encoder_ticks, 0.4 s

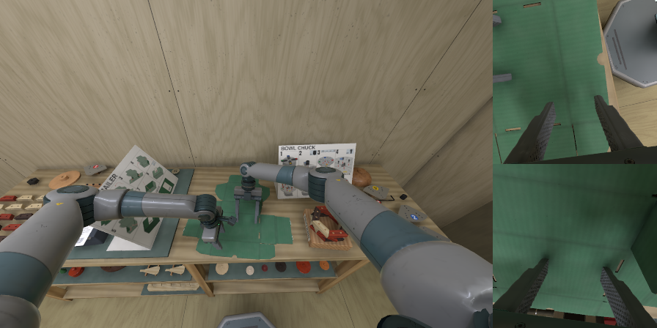R joints 65 12 -94 58 99 -86 55, 557 -51 19, -49 9 -87, -18 -98 0, 80. L joints 67 29 -103 114 59 -72 -9, 462 73 48, 2 -9 -100, -98 17 -4, 60. Torso joints 902. Base. Camera 140 -6 773, 74 -8 -67, -10 -99 0
2785,2182,979,2704,3173,1075,2670,80,2811,2379,873,3345,2723,1230,1945,60,902,0,0,2048

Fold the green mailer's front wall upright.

2769,2165,978,2660,3168,1079,2643,80,2767,2303,837,3338,2634,1171,2038,60,901,0,0,2048
